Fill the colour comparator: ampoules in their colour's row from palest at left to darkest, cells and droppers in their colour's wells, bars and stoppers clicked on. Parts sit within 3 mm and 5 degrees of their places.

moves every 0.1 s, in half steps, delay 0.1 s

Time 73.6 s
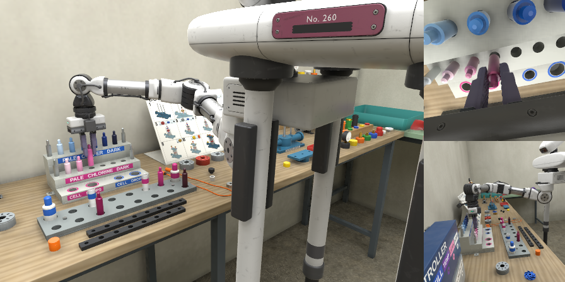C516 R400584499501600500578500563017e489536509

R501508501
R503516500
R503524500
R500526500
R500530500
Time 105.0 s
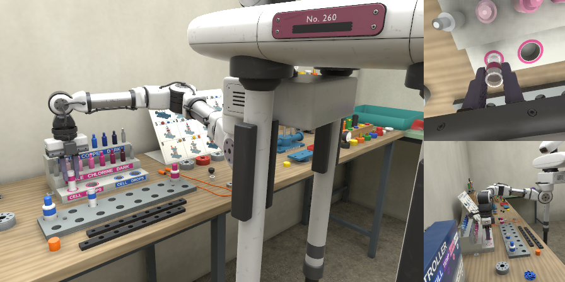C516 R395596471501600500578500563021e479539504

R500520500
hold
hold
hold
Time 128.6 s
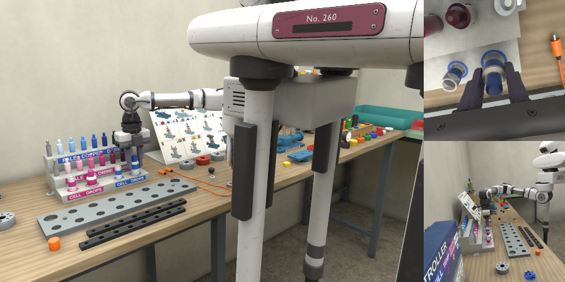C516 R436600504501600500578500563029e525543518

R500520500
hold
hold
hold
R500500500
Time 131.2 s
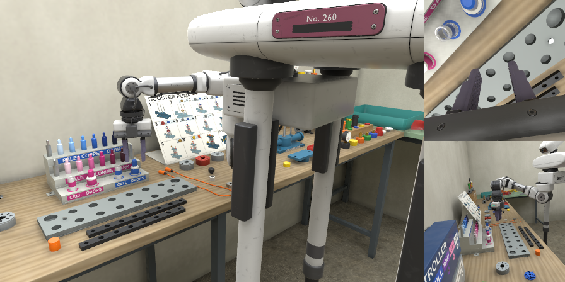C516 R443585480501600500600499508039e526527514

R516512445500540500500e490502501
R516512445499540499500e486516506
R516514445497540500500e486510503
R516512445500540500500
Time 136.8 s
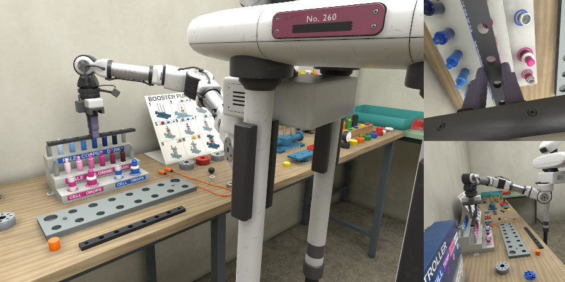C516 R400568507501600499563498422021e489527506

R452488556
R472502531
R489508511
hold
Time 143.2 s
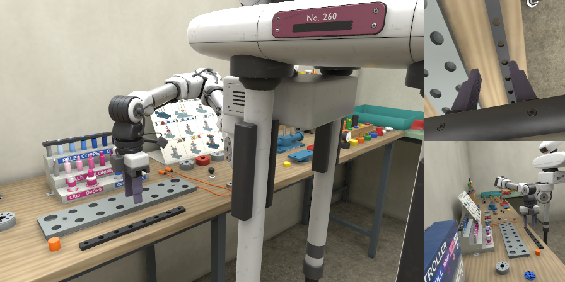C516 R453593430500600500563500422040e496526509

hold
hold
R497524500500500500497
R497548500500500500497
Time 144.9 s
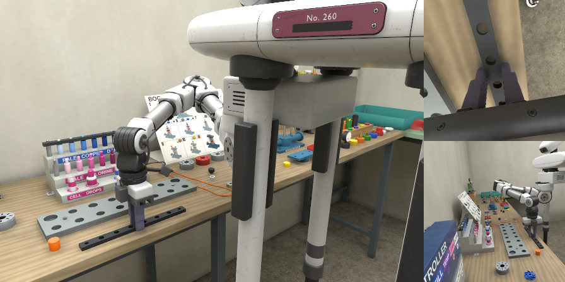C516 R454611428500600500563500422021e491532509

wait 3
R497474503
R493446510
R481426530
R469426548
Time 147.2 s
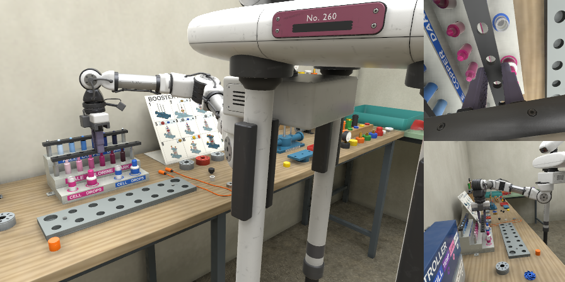C516 R408579497501600499563499422021e495532510

R477508531
R491510511
hold
R501502499
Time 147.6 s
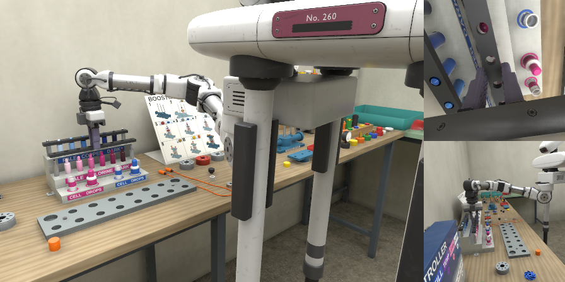C516 R404580502501600500563499422021e493533510

R500500497500502500500
hold
hold
R500500500
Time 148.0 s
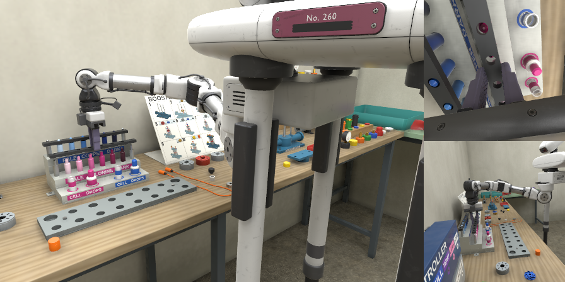C516 R404580502501600500562500422021e493533510

R500504500
R497510500
R496516499
R497520497
R500524500
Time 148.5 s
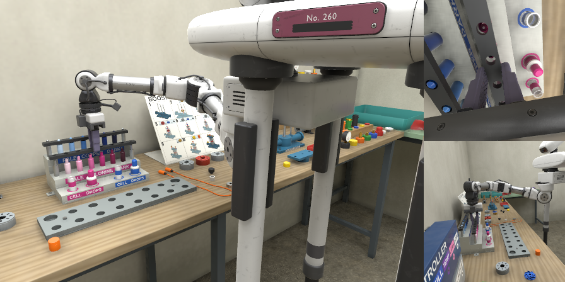C516 R404582502500600500562500422021e493534510

R500526500
R500522500
R500510500
hold
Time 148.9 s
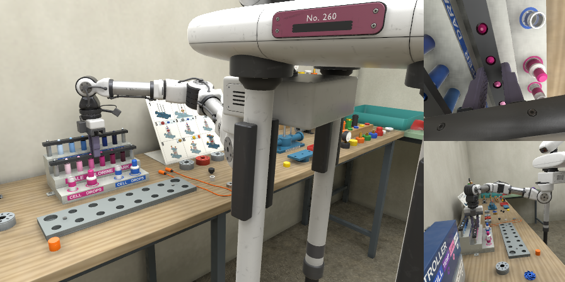C516 R404587502500600500562500422021e493536511

hold
R500512500
R500520500
R500528500
R500536500
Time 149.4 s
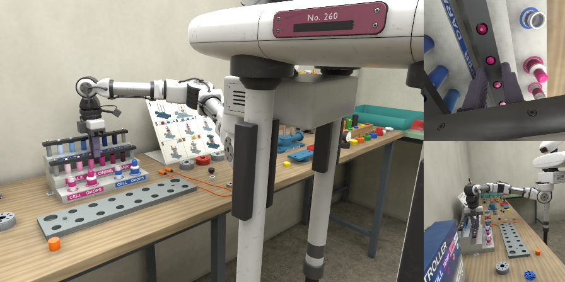C516 R404587502500600500562500422021e493536511

R500538500
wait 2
R500536500
R500522500
R500510500
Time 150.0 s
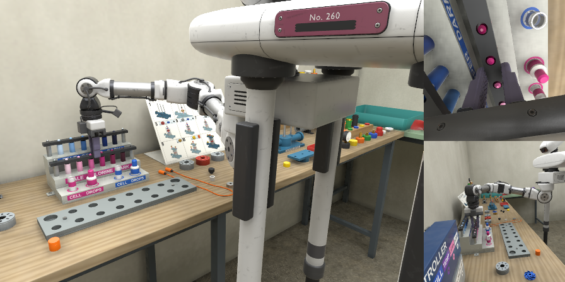C516 R404587502499600501562501422021e493536511

R500506500
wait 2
R500502500
R500498500
hold
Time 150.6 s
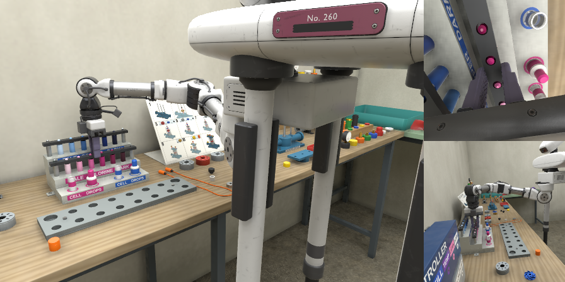C516 R404587502500600500562500422021e493536511

R500496500
hold
hold
R500498500499500499510
R500498500499500499509
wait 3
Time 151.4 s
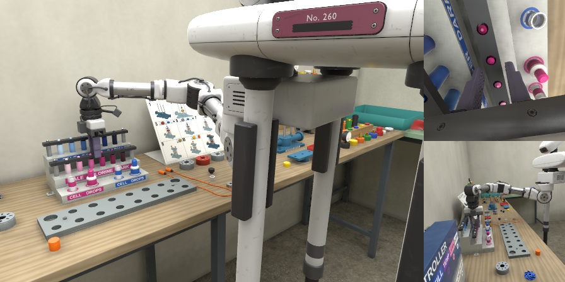C516 R404587502500600500562500422031e493536511

hold
R503484500
R507458501
R524442504500496500520
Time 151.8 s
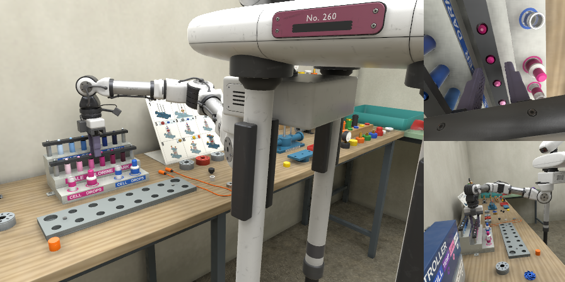C516 R404583502500600500562499422030e493534510

R549448510500490500500
R566468513500482500500
R572490516500472500500
R579508515500464500500
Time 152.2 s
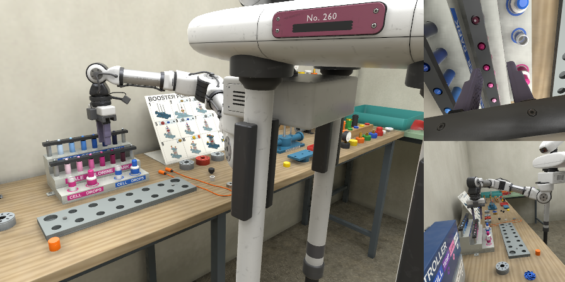C516 R416576504500600500571500430049e505531513

R595518519499460499500
R606522522499460499500
R612524522500460500500
R612524522500460500500
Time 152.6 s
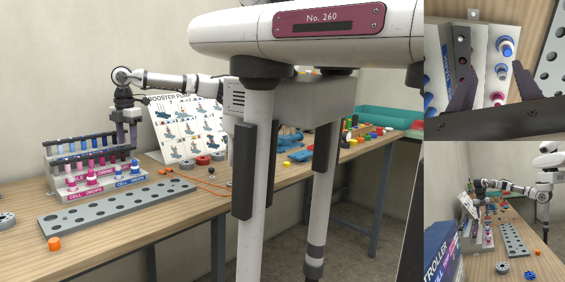C516 R436580508500600500588500452050e525535517

R613524523499460499500
R612524525499462499500
R612524522500462500500
R612522522501460499500e613504470
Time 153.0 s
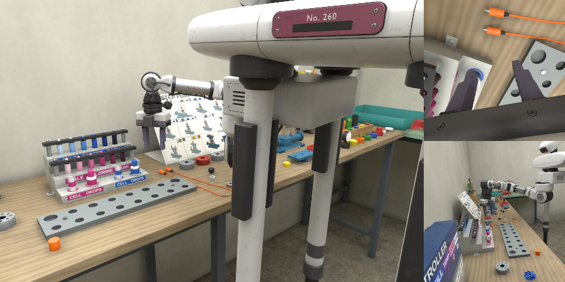C516 R458585513500600500597500478050e548541515

R612522522500460497500e609500463
R610522523499460499500e602512458
R610524523499462499500
R610524523500462500500
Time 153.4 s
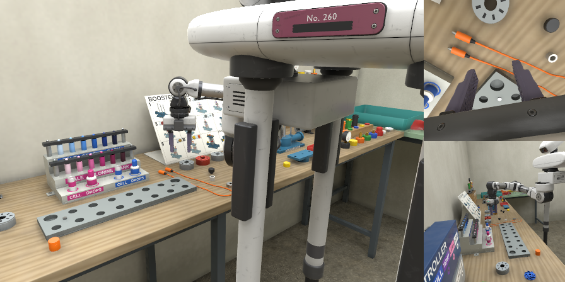C516 R481589518500600500600500505050e569544507

R609522522500462500500e597516438
R597520519500466500500e580496438
R578516516501472499500e561494448
R548510509501482499500e534502469
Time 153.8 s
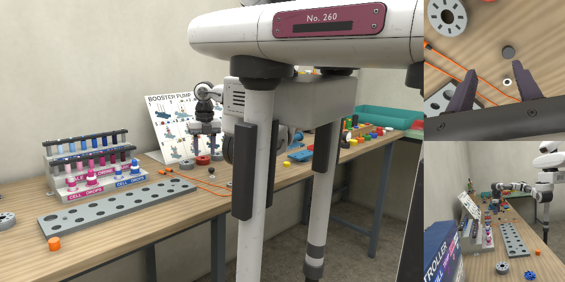C516 R500593521500600500596500529050e586546495

R520504506
R504500501499498499500
hold
hold
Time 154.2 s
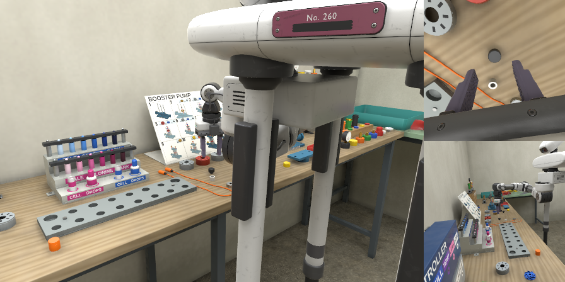C516 R503594522501600500595500532050e588546494

R500522500500500500494
R503542500
R501556499
R501554499
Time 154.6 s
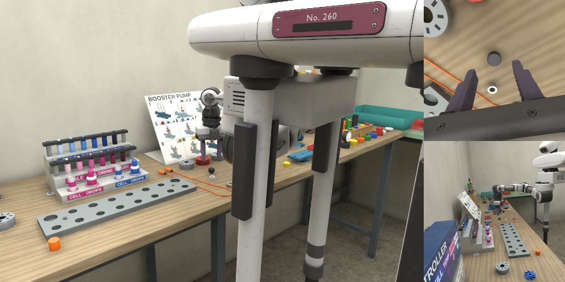C516 R503600522501600500595500532044e588550493

R500550500
R500540500
R500524500
hold
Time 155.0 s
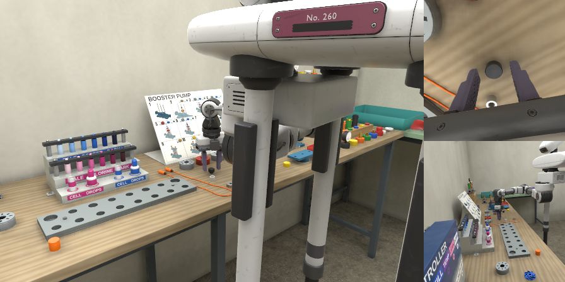C516 R503609522501600500595499532044e589554493

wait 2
R500500500500500500460
R500500500500500500460
R500500500500500500460
hold
R500500500500500500470
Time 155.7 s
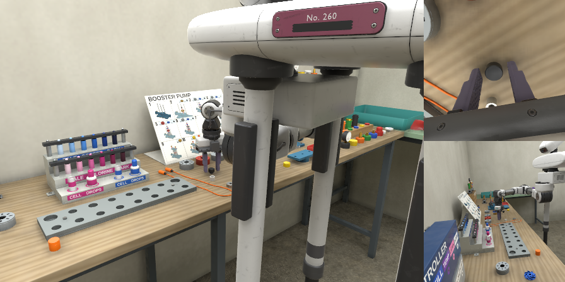C516 R503609522501600500595500532023e589554493

hold
hold
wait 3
R496472499
R486444494
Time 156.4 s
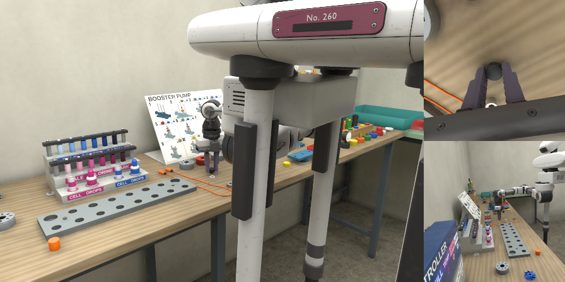C516 R503607522501600500595500532022e589553494

R459430481500498500500
R432438468500496500500
R411456458500492500500
R401472454500490500500
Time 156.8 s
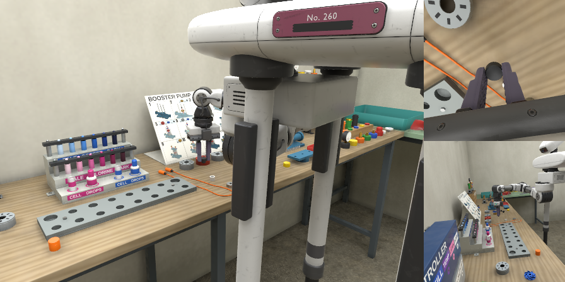C516 R491595517501600500594499535022e580545500

R399482451500488500500
R396486451500490500500
R396486451499490501500
R396486451499490501500
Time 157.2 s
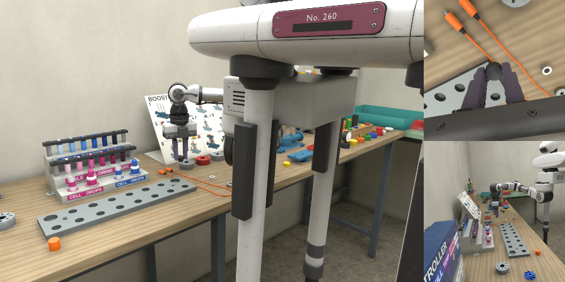C516 R471592507501600500591499542022e560541511

R397486453500490503500
R396488451501490501500
R396486454500490500500
R396486451500490500500
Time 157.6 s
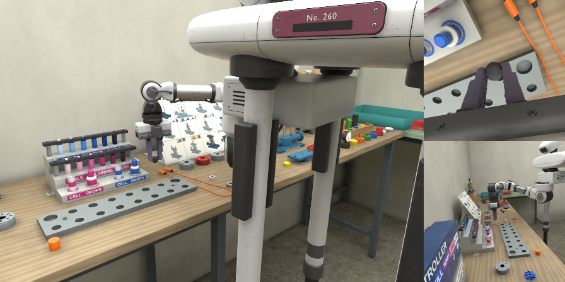C516 R449589497501600500588499548022e537537516

R397486453500490500500
R397486453501490501500
R396486454500490503500
R396486451500490503500
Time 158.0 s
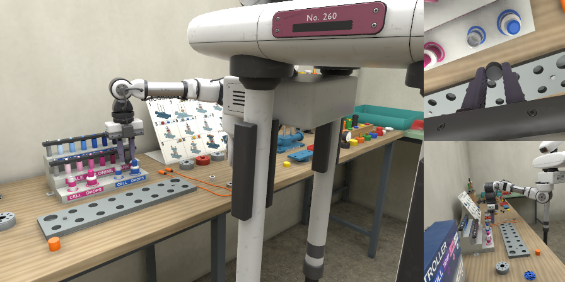C516 R428586487501600500584499554022e514535516

R396486451500490500500
R396486451500490500500
R396488454501490501500
R400494455500490503500
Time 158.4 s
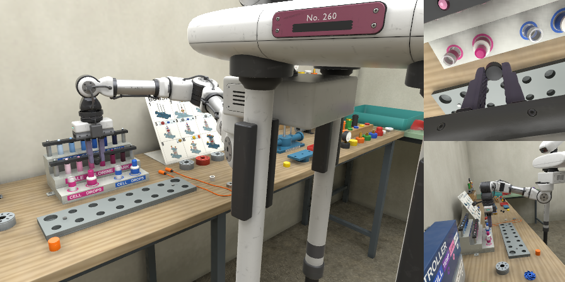C516 R407583478501600500580499560022e491533509

R418510463500492503500
R444524474
R472526488
R490518496500500500500
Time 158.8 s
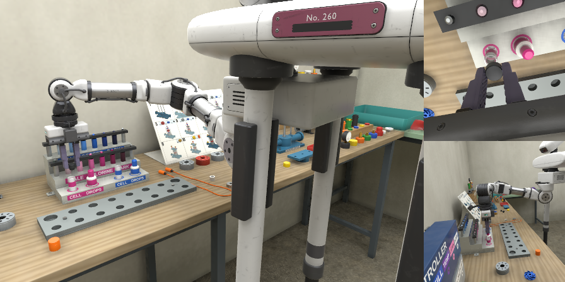C516 R395586472500600500578500562022e479535503

hold
R501504501
hold
hold
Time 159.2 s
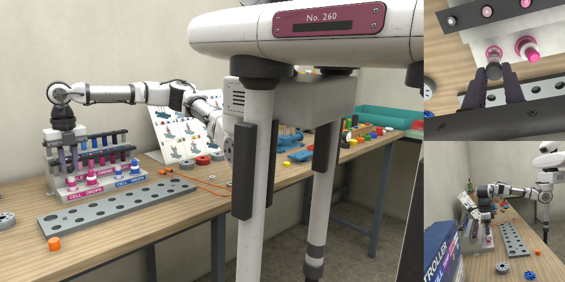C516 R395588472500600500578499562022e479536503

hold
R501506499
R501514499
R501520499
R501520499
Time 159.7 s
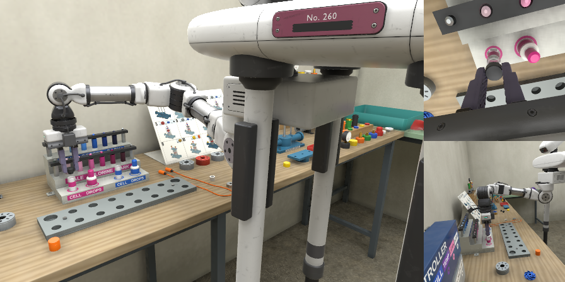C516 R395589472501600500578499562022e479537504

R500518497
R499516499
R500512500
hold
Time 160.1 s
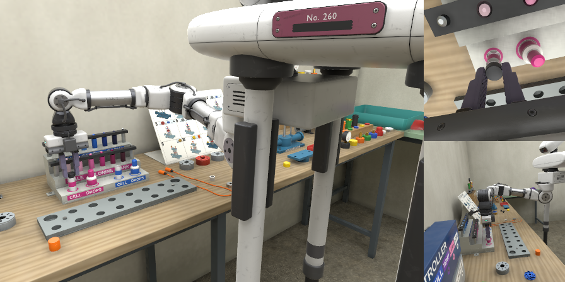C516 R395593471501600500578499562022e479539504

hold
hold
R500502500500500500510
hold
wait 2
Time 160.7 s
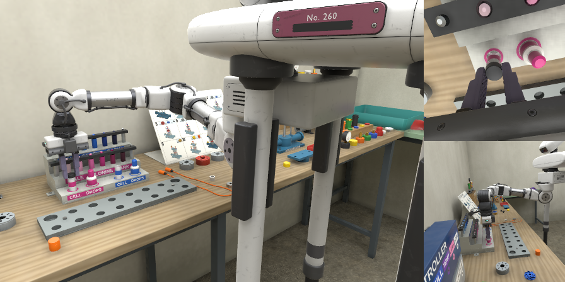C516 R395593471500600500578500562022e479539504

hold
hold
R500492500
R499478501
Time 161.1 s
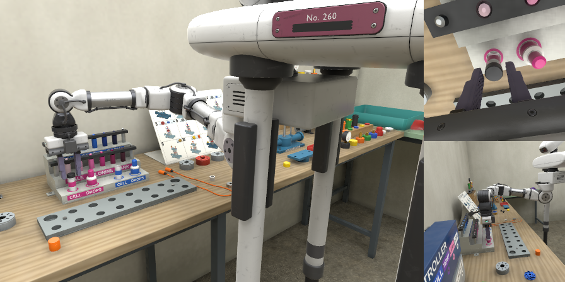C516 R395593471500600500578500562032e479538504

R499472501500500500477
R499482501
hold
hold
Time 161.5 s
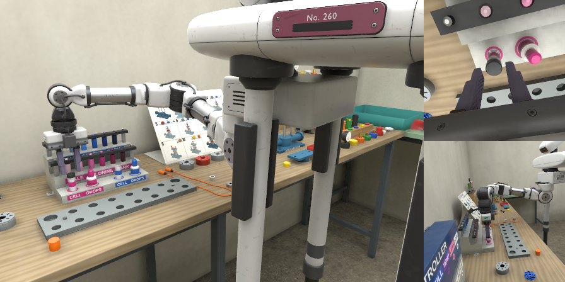C516 R395589472500600500578500562032e479537504

hold
hold
R500504500
R500510500
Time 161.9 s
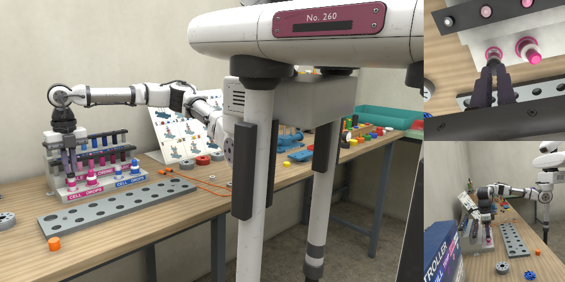C516 R395589472500600500578500562009e479537504

R500512500
hold
hold
hold
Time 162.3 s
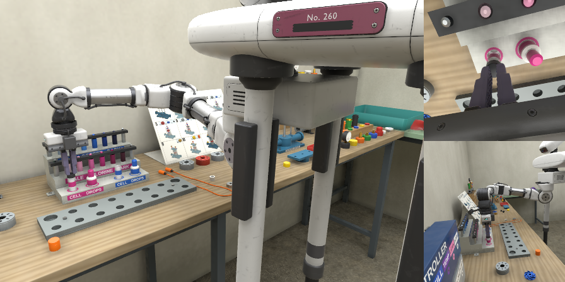C516 R395591472500600500578500562009e479537504

R500512500
R500520500
R500528500
R500536500
R500538500
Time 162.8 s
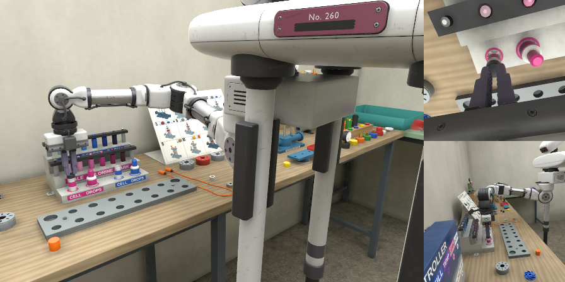C516 R395591472499600500578500562009e479538504

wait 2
R500536500
R500522500
R500510500
R500506500
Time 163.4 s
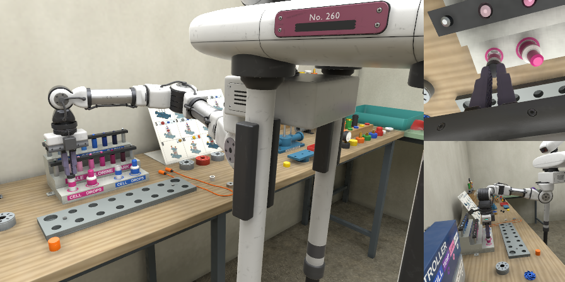C516 R395591472500600501578500562009e479538504

hold
hold
R504478501
R514452506500500500540
R541436519500502500540
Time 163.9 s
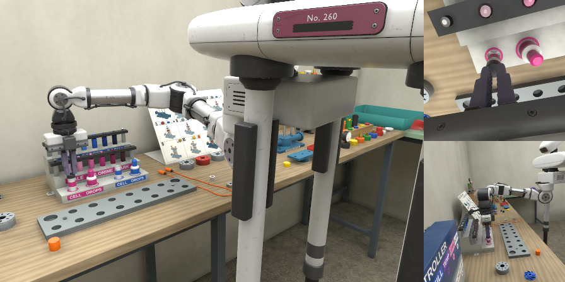C516 R395588472500600500578500562009e480535504

R573448532500506500540
R593472543500510500540
R602494546500510500536
R606508547499510499500
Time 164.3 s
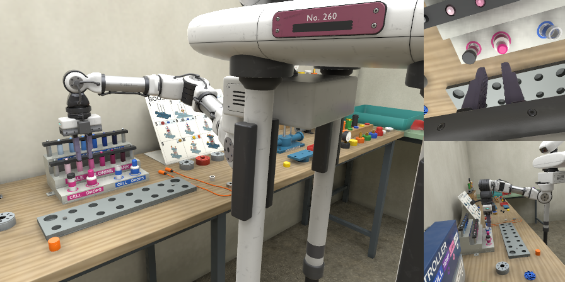C516 R410580478500600500581500559036e497532511

R607510546499510499500
R607512546499510499500
R606510545500510500500
R606512547501510499500
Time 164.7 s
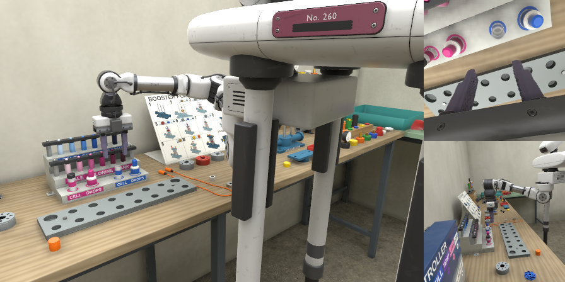C516 R431582488500600500585500553050e520533516

R606510547500510497500
R606510547499510499500
R604510546499510499500
R604510546500510500500
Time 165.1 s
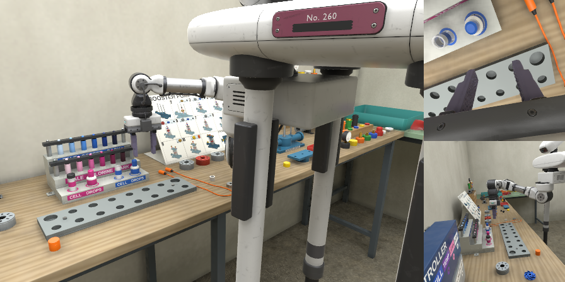C516 R453584497499600500588501547050e543537515

R604512546501510499500
R604512546501510499500
R604510546499510499500
R604510546499510499500
